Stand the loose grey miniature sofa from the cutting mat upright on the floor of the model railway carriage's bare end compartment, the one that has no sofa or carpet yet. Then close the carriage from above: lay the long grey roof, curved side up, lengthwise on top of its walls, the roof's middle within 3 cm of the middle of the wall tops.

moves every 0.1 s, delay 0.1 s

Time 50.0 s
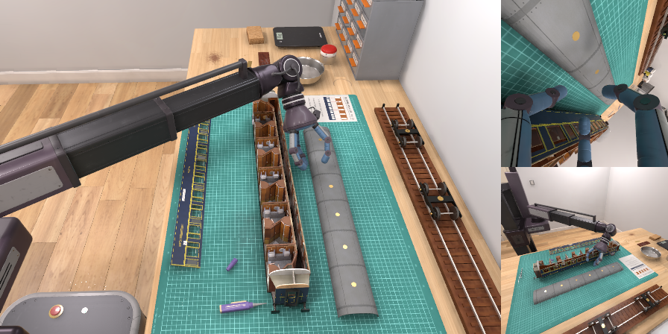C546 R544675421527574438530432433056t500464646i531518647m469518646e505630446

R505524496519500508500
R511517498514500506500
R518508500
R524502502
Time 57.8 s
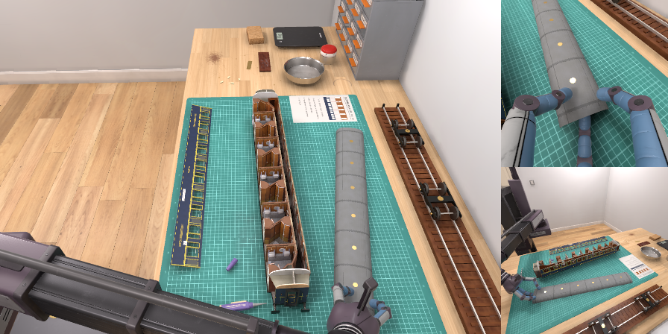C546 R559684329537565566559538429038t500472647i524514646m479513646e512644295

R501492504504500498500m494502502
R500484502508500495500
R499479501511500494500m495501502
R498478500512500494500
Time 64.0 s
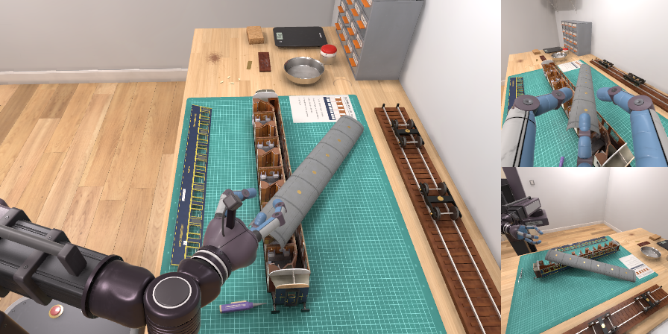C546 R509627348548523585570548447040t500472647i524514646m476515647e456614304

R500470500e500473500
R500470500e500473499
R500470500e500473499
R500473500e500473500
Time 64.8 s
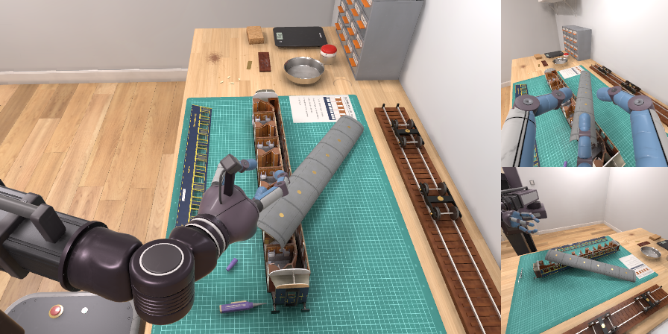C546 R509610349547525584570548447040t500472647i524514646m476515647e456595304

R500500500
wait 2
R504510520496495503500t500495500i504502500m496502500
R508520539491491507500t500490500i509505500m491505500
R511528554488488509500t500485500i513507500m487507500
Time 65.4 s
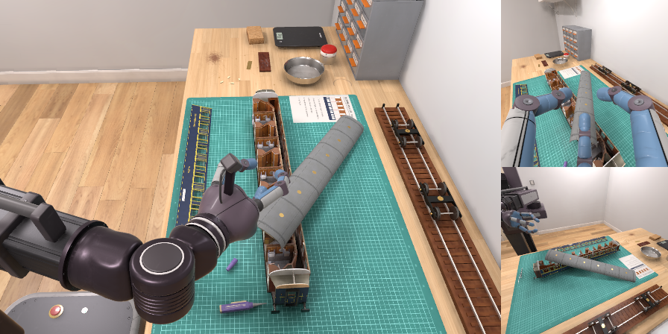C546 R509611350546526585570548447042t500471647i525514646m475515647e457595305

R511531555486487510500t500483500i515509500m484509500
R511531553486487510500t500482500i516509500m484509500
R512531552485487511500t500482500i517510500m483509500
R512530549485487511500t500482500i517510500m483509500
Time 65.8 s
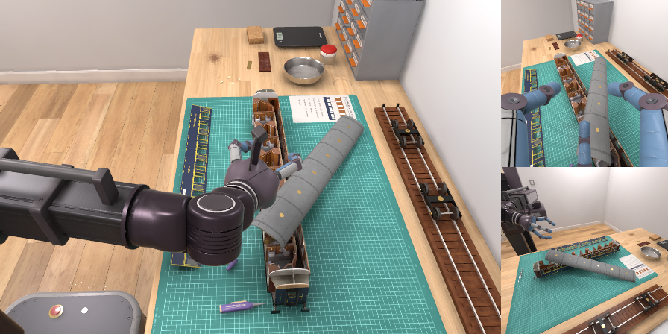C546 R513622369529544585572549451079t500452647i540523647m459524647e471595321

R512529546484487510500t500483500i517510500m483510500
R513528543484488510500t500487500i512507500
R515527541483489509500t500490499m493504499
R516525538483489509500m497502499
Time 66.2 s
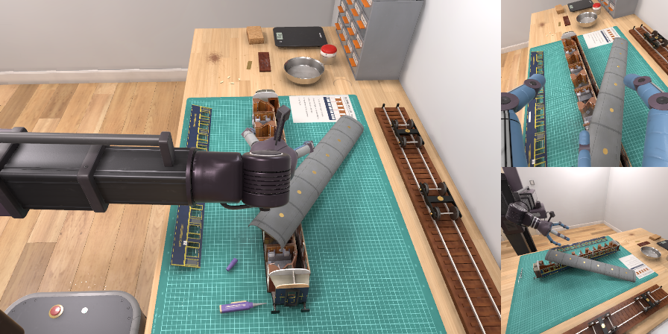C546 R517633386509562578573549453123t500431647i560535647m440535647e487595338

R517524535482489509500
R519522532482490509500t500501500
R520521530482490508500
R522519528481490507500
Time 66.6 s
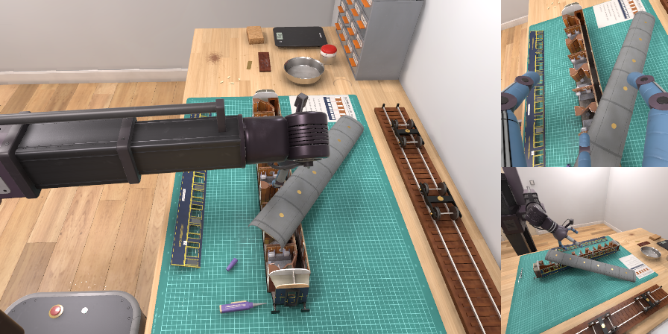C546 R523642398491577564574548453130t500426646i562536647m437537646e503595357

R524517526481491506500
R528515524480491506500
R530513523480492506500
R532511522480492505500
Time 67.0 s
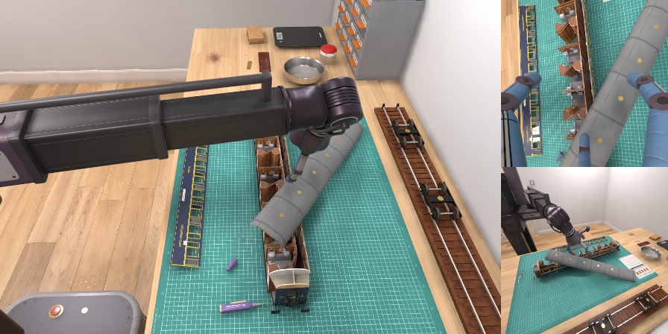C546 R531649407478588543576543451129t500427646i562536647m437537646e520595376

R534509521480493504500
R537507520479493503500
R539504519479494503500
R534501516483495502500
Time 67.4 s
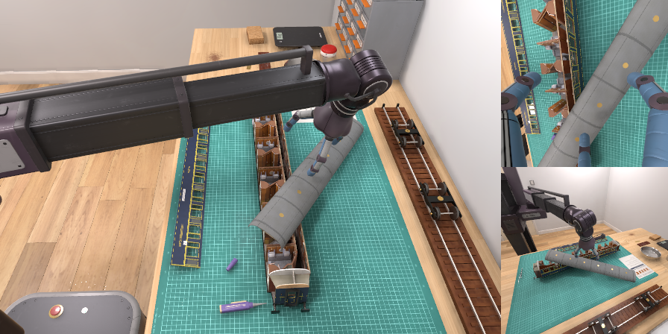C546 R543652413470594517578535448129t500427646i562536647m437537646e537595396

R526500512487496501500
R514499506
R506500503
hold
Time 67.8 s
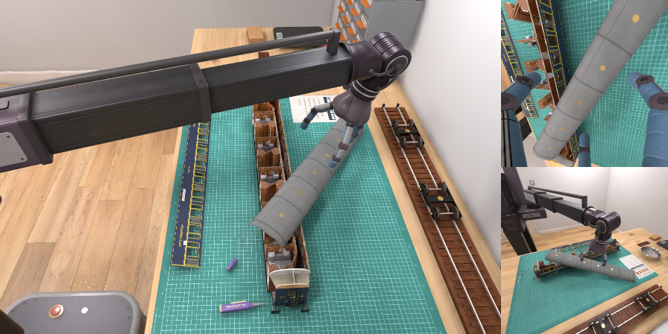C546 R553653418467594499580527447129t500427646i562536647m437537646e549594410

hold
hold
R500502500
R500508500e500508501
R500516500e500516501
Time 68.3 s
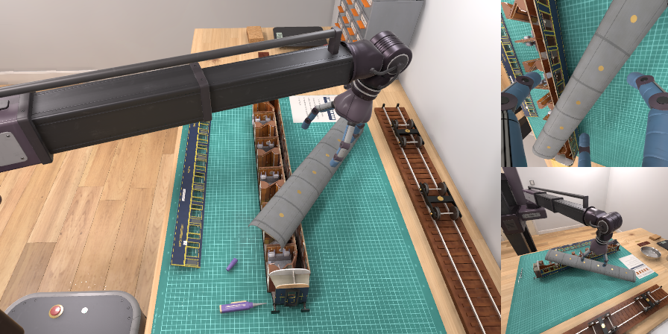C546 R553653418467595498580527447129t500427646i562536647m437537646e550595411

R500525500e499522501
R500532500e497526500
R500534500e496527500
R500533500e498527501
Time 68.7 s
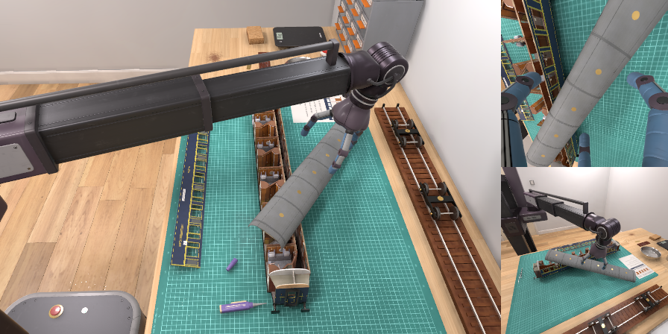C546 R553660418468595498580526447129t500427646i562536647m437537646e549602411

R500533500e499527501
R500532500e500527501
R500532500e500527501
R499528500e502527501
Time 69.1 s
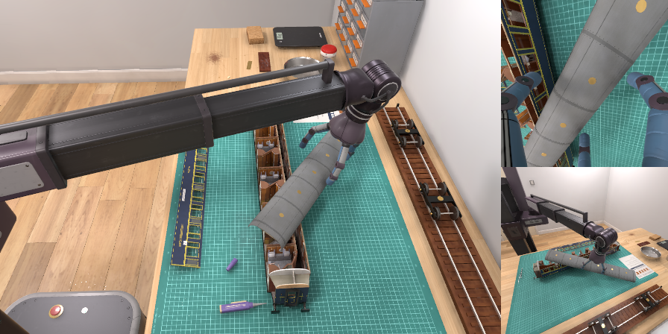C546 R553670418469595498581526447129t500427646i562536647m437537646e549612411

R500521500e503523501
R500512500
hold
hold
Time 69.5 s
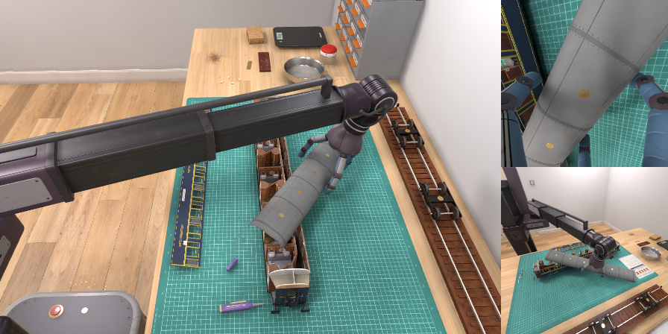C546 R553678418467594498580527447129t500427646i563536647m437537646e550620411

Rt500503500
Rt500515503
Rt500516503
Rt500516502
Rt500515501
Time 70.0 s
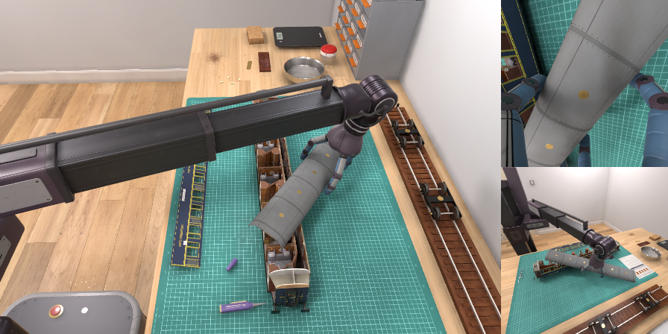C546 R553678418467594498580527447122t500438649i563536647m437537646e550620411

Rt500515501
Rt500516501
Rt500516500
Rt500515500
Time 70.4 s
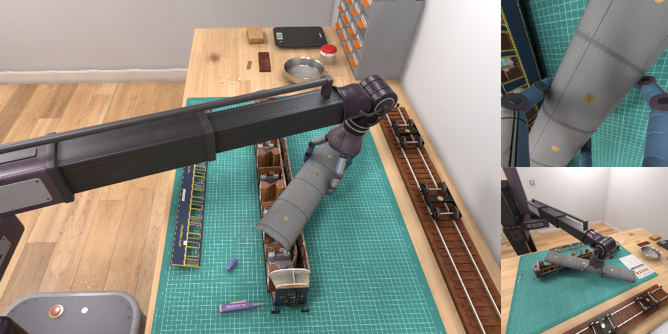C546 R553678418467594498580527447119t500447650i563539647m437541646e550620411

Rm500494501
Rt500512500
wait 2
R500498500
R500492500e500492501
R500482500e500483501
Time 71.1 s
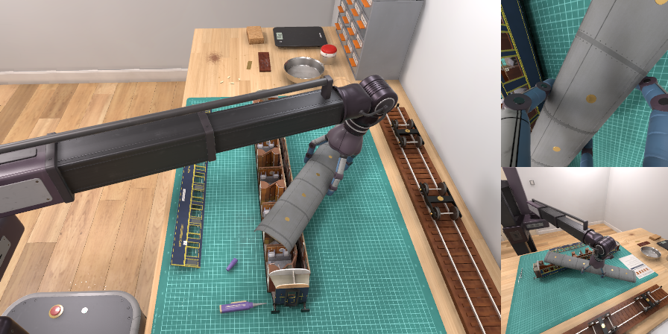C546 R553678418467594499580527447119t500449651i563541646m437543645e550620411

R499473500e501476501
R499466500e503473501
R500466500e504473501
R500466500e504473501
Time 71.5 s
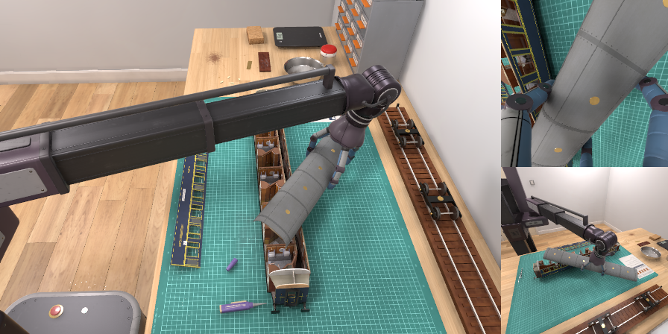C546 R553670418467594498580527447117t500452651i563541646m436542646e550612411

R500469500e501473501
R500475500e497475501
hold
hold
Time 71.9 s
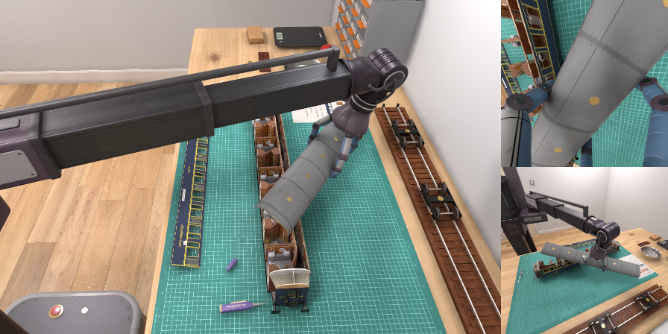C546 R553660418467594498580528447117t500452651i563541646m436542646e550602411

hold
hold
hold
R498500500500499500500
R492501500500496498500
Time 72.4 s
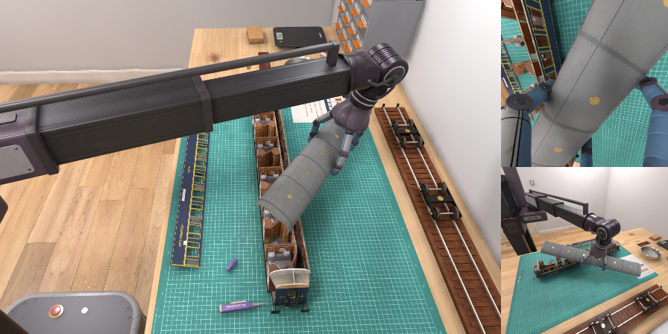C546 R553659418467594498580527447117t500452651i563541646m436542646e550601411

R485502500501492496500
R480503500501490494500
R479503499502489493500
R479503499502489493500
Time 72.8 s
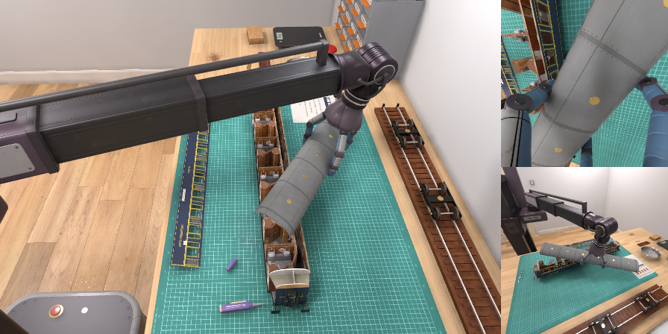C546 R549660418471596497585524453117t500452651i563541646m436542646e543601411

R478503499502488493500
R478503499502488494500
R478503499502488494500
R478502499502489494500
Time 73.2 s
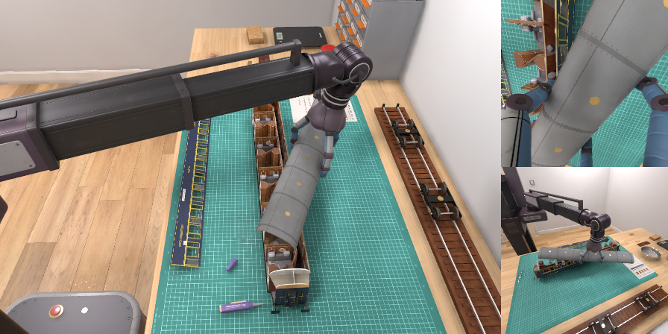C546 R542661417480598496593517467117t500452651i563541646m436542646e531601411

R477502499503489494500
R477501499503489494500
R477501499502488494500
R477501499502488494500
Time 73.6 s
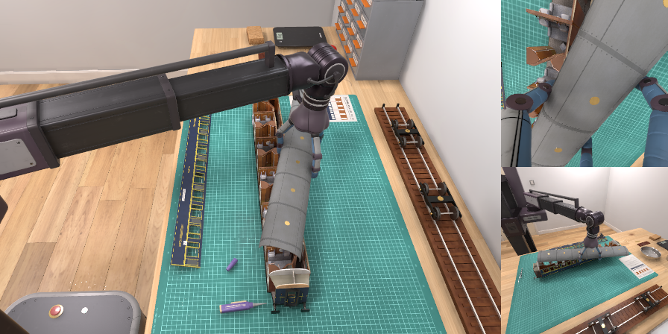C546 R534662417488599497597511481117t500452651i563541646m436542646e518601410

R476501499502488494500
R476501498502489494500
R477501499502489494500
R481500499502491495500
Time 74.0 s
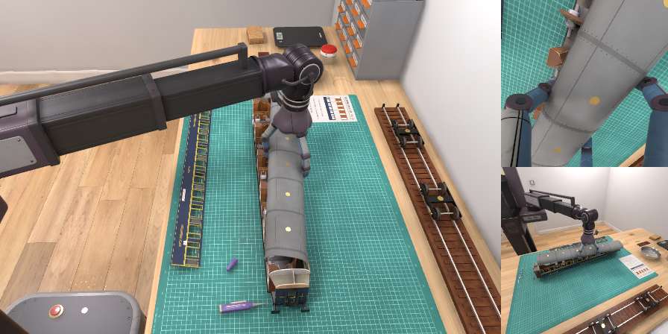C546 R526662417496600498600504496117t500452651i563541646m436542646e505601408

R486500499501493497500
R492500499
hold
R499500500
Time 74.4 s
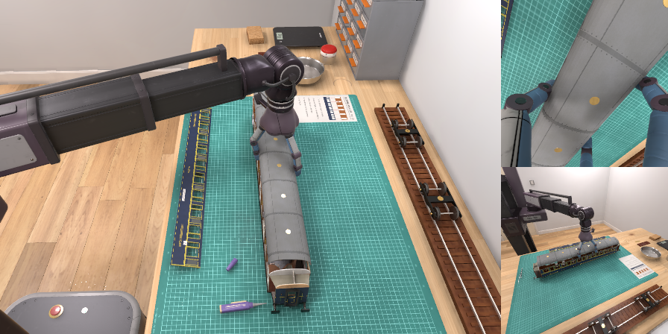C546 R520662417501600499600499505117t500452651i563541646m436542646e497601407

R500500500500500500500
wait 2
R500505500e499505500
R500512500e499513500
R500520500e499520500
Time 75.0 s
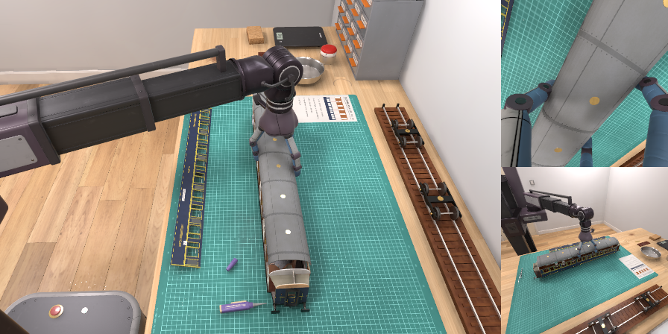C546 R520663417501600499600499505117t500452651i563541646m436542646e497601407

R500521500e499522500
R500516500e499516500
hold
hold
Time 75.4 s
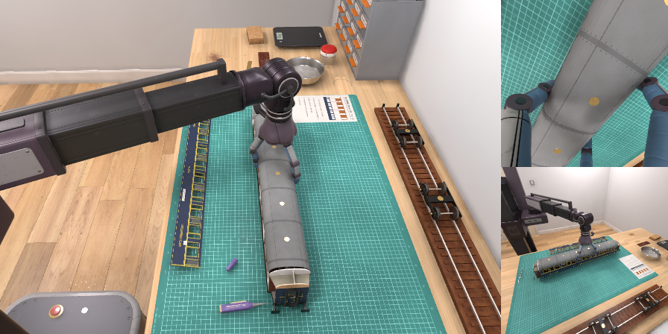C546 R520670417501600499600499505118t500452651i563541646m436542645e497608407

hold
R500500500t500507500i499496501m501496501
Rt500502500i500499500m500498500
Rt500499500i501500500m499500500
Rt500499500i502501500m499501500
Rt500499500m498501500
Rt500498501i503501500m497501500
Rt500490501i505501500m495501500
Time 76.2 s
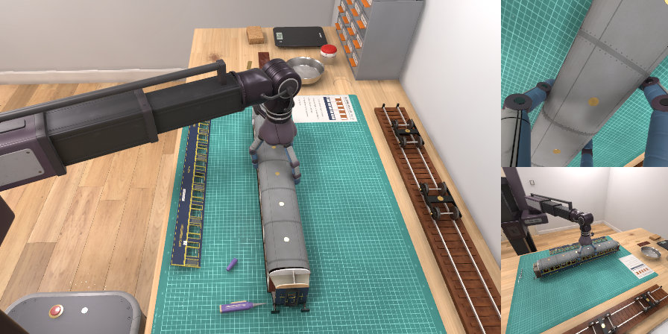C546 R520670417501600499600499505122t500449651i565543646m435544645e497608407

Rt500478499i506500501m495499501
Rt500475496i503498501m497498501
Rt500480495m499497501
Rm500497501
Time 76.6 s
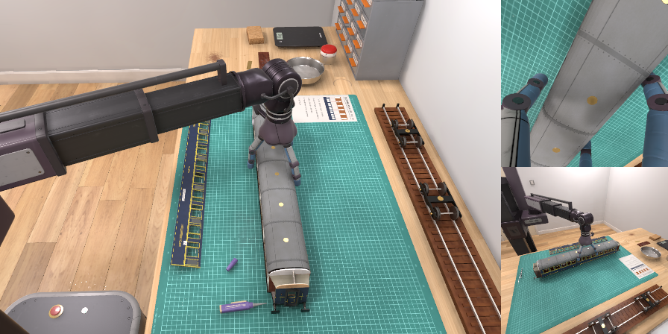C546 R520670417501600499600499505142t500430651i572544646m429544645e497608407

Rt500495498i500498500
Ri500498500
Rm501498501
Ri500498501
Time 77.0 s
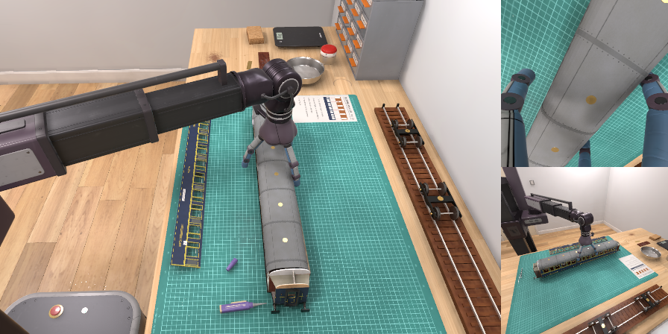C546 R520670417501600499600499505142t500419647i571542646m429542646e497608407

R500500500
hold
R502500500m501498502
R503500500i500498500m501498501
R503500500m501497501
R502500500i500500499m500499500
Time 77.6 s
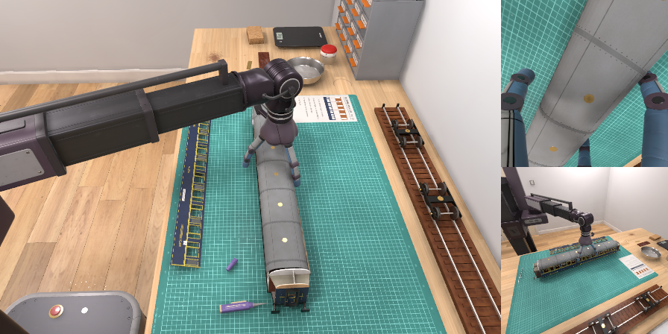C546 R521670417501600499600499505142t500418647i571540647m429540647e498608407

Ri500501500m499501500
Rm499502499
Ri500501500
hold
R500496500e500496500
R500488500e500488500
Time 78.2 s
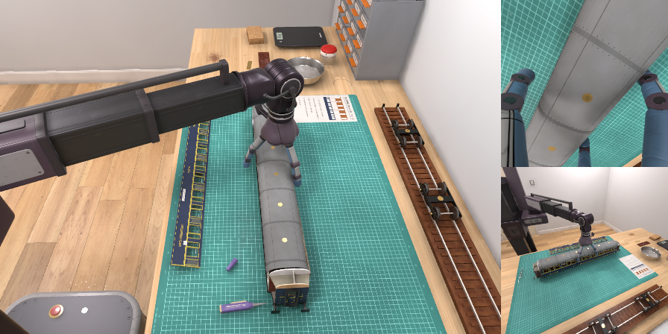C546 R521670417501600499600499505142t500419647i571541647m429541647e498608407

R500478500e500480500
R500470500e499474500
R500465500e499473500
R500466500e499473500
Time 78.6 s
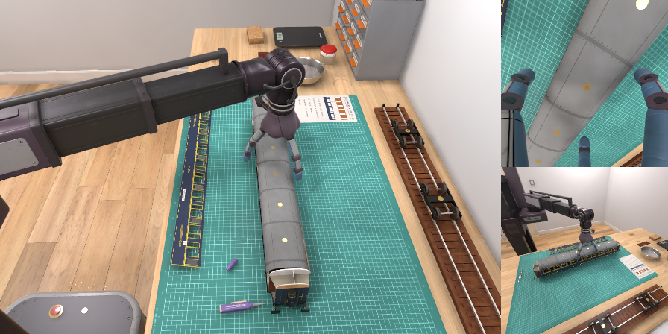C546 R522663417501600499600499505142t500419647i571541647m429541646e498602407

R500467500e499473500
R500466500e499473500
R500469500e499473500
R500475500e500475500
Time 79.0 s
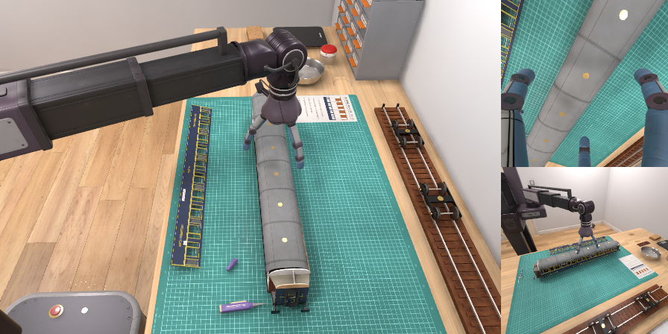C546 R522653417501600499600499505142t500419647i571541647m429541646e498592407

R500484500e500484500
hold
hold
hold
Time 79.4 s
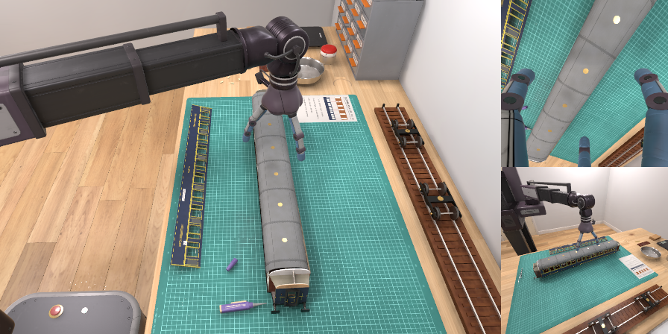C546 R522647417501600499600499505142t500419647i571541647m429541646e498586407

hold
hold
hold
hold
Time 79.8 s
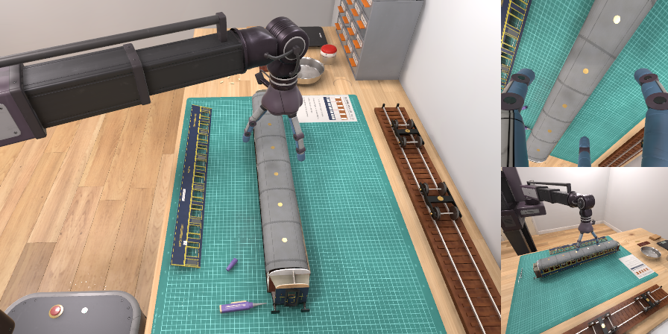C546 R522647417501600499600499505142t500419647i571541647m429541646e498586407

hold
hold
hold
hold
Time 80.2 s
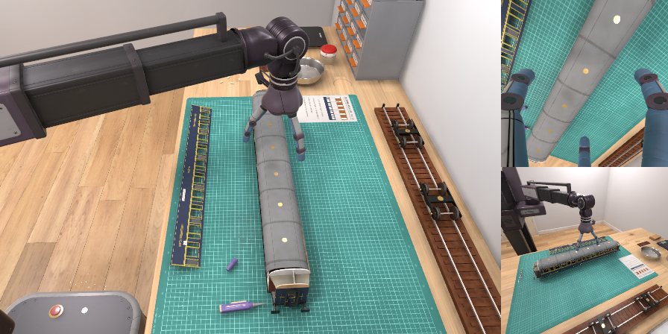C546 R522647417501600499600499505142t500419647i571541647m429541646e498586407

done
